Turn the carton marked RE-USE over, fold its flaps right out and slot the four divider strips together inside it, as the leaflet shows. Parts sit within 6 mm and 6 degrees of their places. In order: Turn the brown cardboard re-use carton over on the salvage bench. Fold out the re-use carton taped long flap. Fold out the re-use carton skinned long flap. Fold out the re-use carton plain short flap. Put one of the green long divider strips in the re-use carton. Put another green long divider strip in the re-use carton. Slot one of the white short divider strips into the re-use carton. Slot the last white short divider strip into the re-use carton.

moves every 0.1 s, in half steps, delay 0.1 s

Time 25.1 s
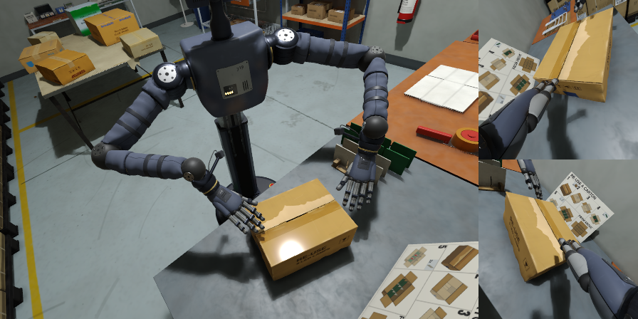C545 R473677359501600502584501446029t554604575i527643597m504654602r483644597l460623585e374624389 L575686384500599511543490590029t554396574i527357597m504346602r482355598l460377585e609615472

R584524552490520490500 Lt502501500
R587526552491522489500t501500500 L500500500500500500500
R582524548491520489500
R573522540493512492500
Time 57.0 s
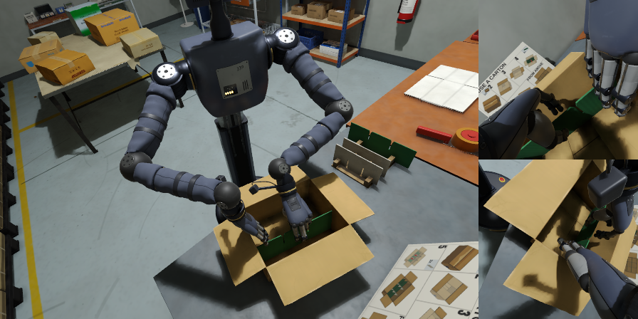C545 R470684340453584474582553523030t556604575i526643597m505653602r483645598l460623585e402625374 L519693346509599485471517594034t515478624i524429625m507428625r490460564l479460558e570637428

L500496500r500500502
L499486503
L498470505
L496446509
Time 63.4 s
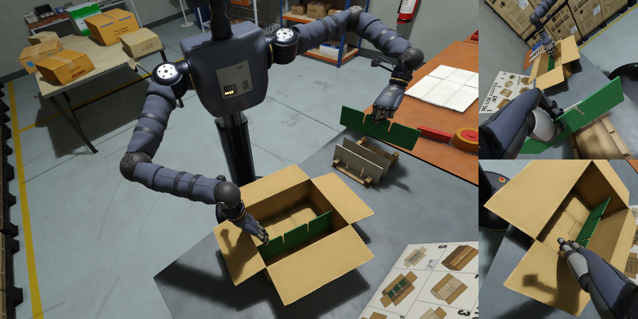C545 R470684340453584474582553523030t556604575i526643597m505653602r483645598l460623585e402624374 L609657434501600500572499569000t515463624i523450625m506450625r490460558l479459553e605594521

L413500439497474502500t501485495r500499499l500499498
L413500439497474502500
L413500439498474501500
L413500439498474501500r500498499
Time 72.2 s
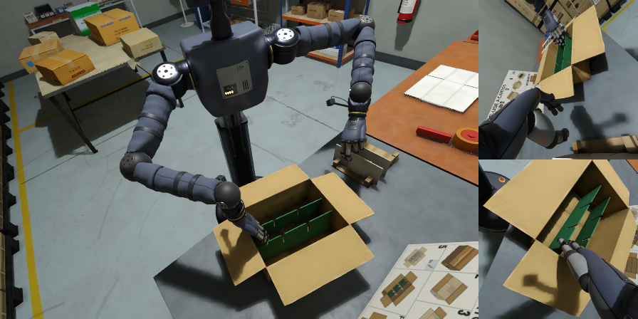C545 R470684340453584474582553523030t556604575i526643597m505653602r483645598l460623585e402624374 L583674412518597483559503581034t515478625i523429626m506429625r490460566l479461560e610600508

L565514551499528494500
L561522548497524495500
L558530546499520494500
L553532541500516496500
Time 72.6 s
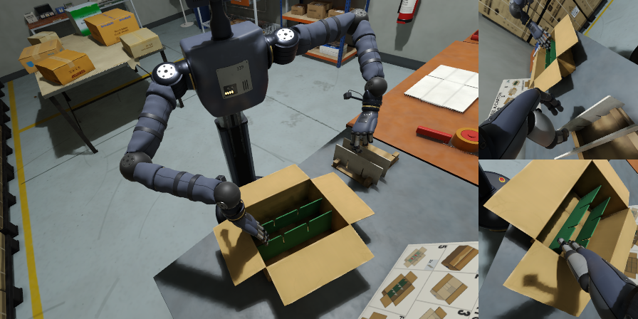C545 R470684340453584474582553523030t556604575i526643597m505653602r483645598l460623585e402624374 L595677422519596478572501569034t515478625i523429626m506429625r490460566l479461560e606596518

L541526532499514498500
L529518523501510497500
L515508510
L502502503
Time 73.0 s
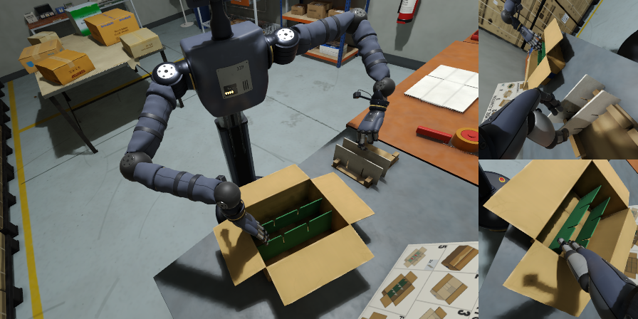C545 R470684340453584474582553523030t556604575i526643597m505653602r483645598l460623585e402624374 L605683429519595476579499561034t515478625i523429626m506429625r490460566l479461560e606596520

L498500501500500500500
hold
hold
L500524500t500495500i500506500m500505500
L498546501
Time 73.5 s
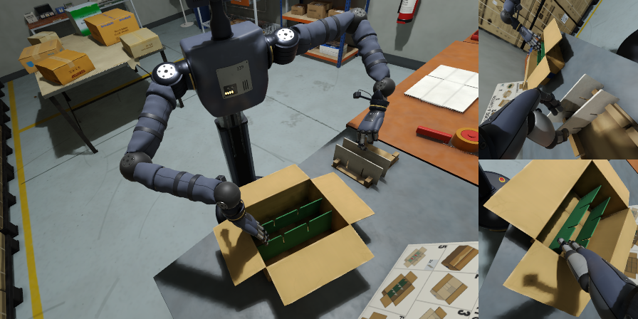C545 R470684340453584474582553523030t556604575i526643597m505653602r483645598l460623585e402624374 L605684429519595476579500561034t515478625i523429626m506429625r490460566l479461560e606596520

L498544501t500495500i500507500m500505500
L501530502t500495500i500507500m500505500
L498516501t500495500i500507500m500505500
L498506501t500495500i500507500m500505500
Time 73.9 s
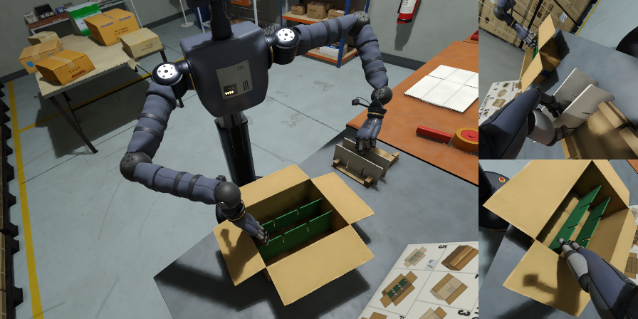C545 R470685339453584474582553523030t556604575i526643597m505653602r483645598l460623585e402624374 L605692430519595476579500561022t515472625i524437626m506435625r490460566l479461560e607598516

L500502500t500495500i500507499m500505500
Lt500495500i500507499m500505500
Lt500495500i500506500m500505500
Lt499495500i500504500m500505500
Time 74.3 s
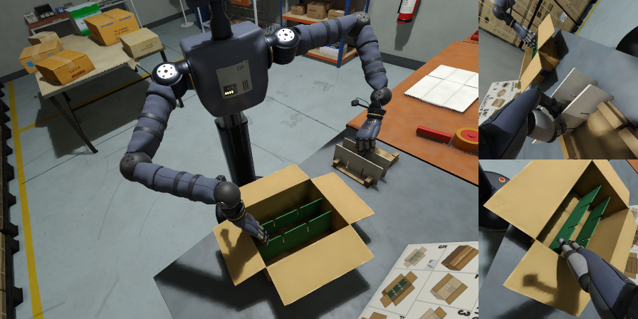C545 R470684340453584474582553523030t556604575i526643597m505653602r483645598l460623585e402624374 L605693430519595476579499561006t516466625i524447625m506442625r490460566l479461560e607598515

Lt499495500m500505500
Lt500499500m500505500
Lt501495498i499505499m500501499
L500498500t501489496i498508497m500503497r500500497l500499498
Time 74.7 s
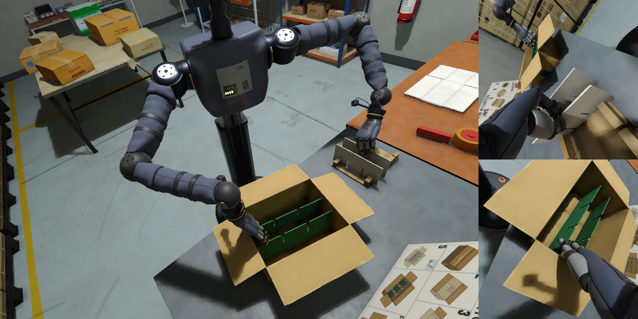C545 R470684340453584474582553523030t556604575i526643597m505653602r483645598l460623585e402624374 L605693430519595476579499561001t515463625i524448626m506447626r490460566l479461560e607598515

L500486500t502482493i497511496m500505496l501500497
L500470500r500500497
L498450501i497511496r500500497l501500498e491490528
L498432501r500500497l500500498e487490535
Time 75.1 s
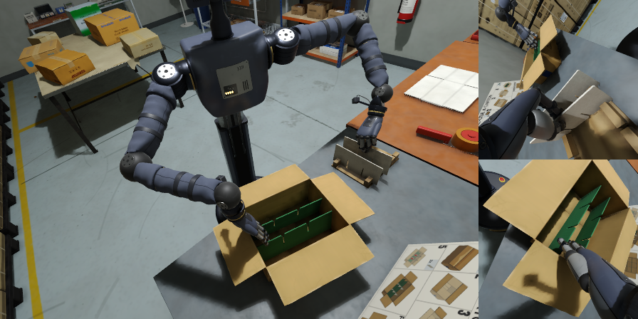C545 R470685340453584474582553523030t556604575i526643597m505653602r483645598l460623585e402624374 L605690430519595476579499561000t516461624i524449626m506448624r490460563l479461557e607597517

L500414500l500500498e485490538
L495404496r500500497l500500498
L482410485
L466422468t502483494i497509496m499506497r500499497l500499498
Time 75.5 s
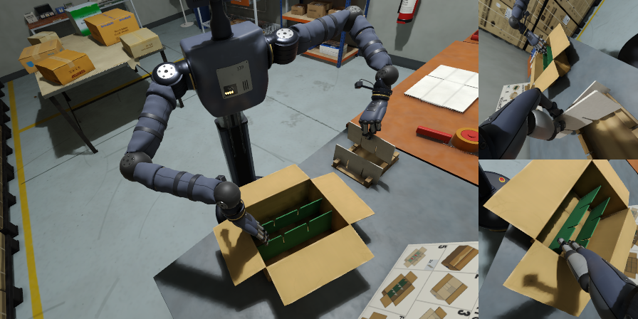C545 R470684340453584474582553523030t556604575i526643597m505653602r483645598l460623585e402624374 L604669429520595476579499561000t515462624i524450626m507447624r491460560l479461554e603595525

L449440450
L435460438
L427480431498500501500t503483494r499499498l500499498
L423494428497500504500
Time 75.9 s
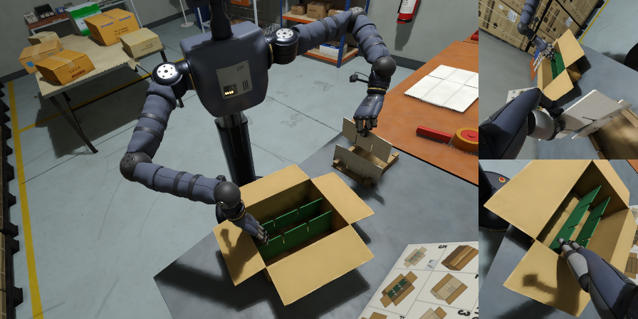C545 R470684340453584474582553523030t556604575i526643597m505653602r483645598l460623585e402625374 L592657417520595476579499561000t515461624i525450625m506447624r491459558l479460553e605595520

L421500429497502504500
L421502428r500498499l500499499
L421500428
L421500428497502502500e512516406
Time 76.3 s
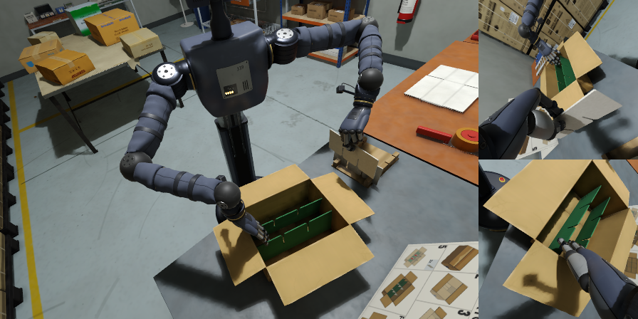C545 R470684340453584474582553523030t556604575i526643597m505653602r483645598l460623585e402624374 L574657401518595475580501560000t515461624i525450626m506447624r490458556l478458551e611600503

L421500428e505514403
L423500428497500504500e496516399
L423500428e491512397
L421502429498502501500e485512399
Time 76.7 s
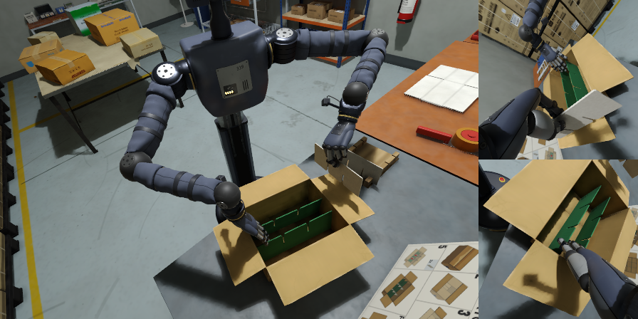C545 R470684339453584474582553523030t556604575i526643597m505653602r483645598l460623585e402624374 L557657385515595473580504560000t515461624i525450626m506447624r490457556l478458550e612604481

L421500429498502501500
L423500428497502502500
L423502428497502502500
L425500432
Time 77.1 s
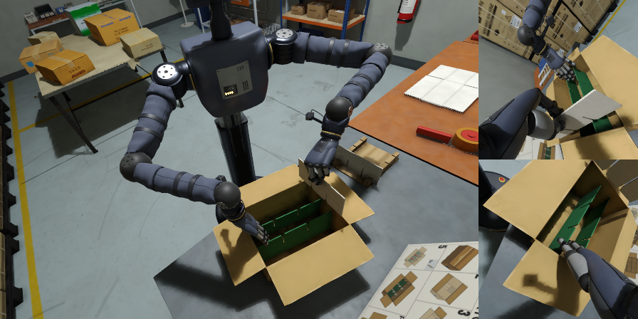C545 R470684339453584474582553523030t556604575i526643597m505653602r483645598l460623585e402625374 L539658369514595472581505559000t515461624i525450626m506447624r490457556l478458550e606607458

L439500445
L458500462498500501500t504483494i496510496
L479500482
hold
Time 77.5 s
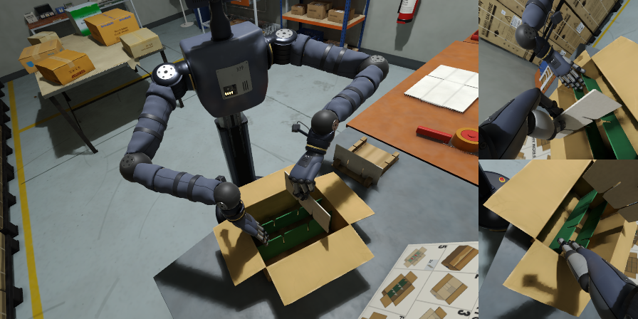C545 R470685339453584474582553523030t556604575i526643597m505653602r483645598l460623585e402625374 L527658358513595472581506558000t515461624i524449626m506447624r490457556l478458550e597609442

L501500502498500501500
L501500502
hold
L501506502500496504500
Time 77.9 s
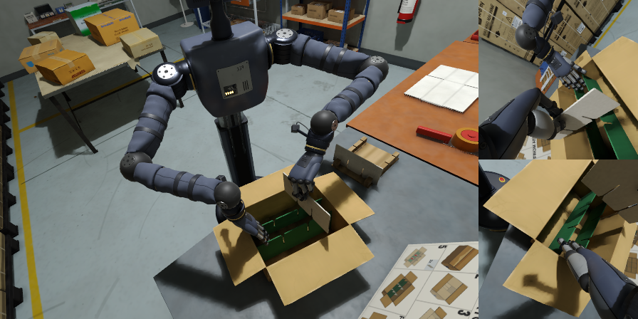C545 R470684340453584474582553523030t556604575i526643597m505653602r483645598l460623585e402625374 L527658358513595471581507558000t515461624i524449626m506447624r490457556l478458550e597610441

L504516503502490508500
L504522503502492508500e501510506
L503526501e500510504
L502524499499506503500e503504505
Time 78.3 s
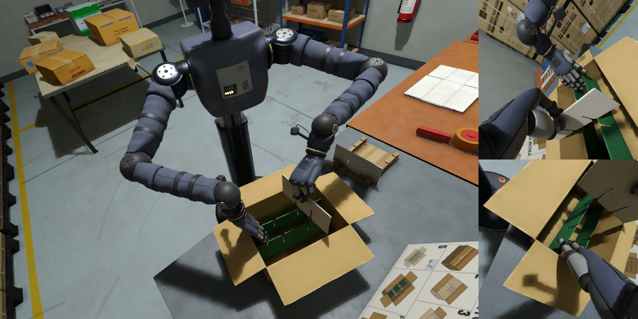C545 R470684340453584474582553523030t556604575i526643597m505653602r483645598l460623585e402624374 L527662358510596473578510562000t515461624i524449626m506447624r490457556l478458550e597612442

L498518501499516503500e501502502
L500512500500520500500
L501512502500520500500
L501516502500516500500
